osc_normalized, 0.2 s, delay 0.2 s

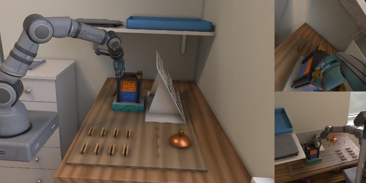R 431 357 995, -1 -1 -100, 29 96 -1, 18, tips 12 23 104, 20 53 105, 5 54 105. Base. Camera 600 -832 1344, -6 94 -34, 100 7 3

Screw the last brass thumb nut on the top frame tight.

[0.001, -0.002, 0.006, -0.005, -0.004, -0.581, 0.92, 0.000, 0.000, 0.000, 0.000, 0.000, 0.000, 0.000, 0.000, 0.000, 0.000, 0.000, 0.000]
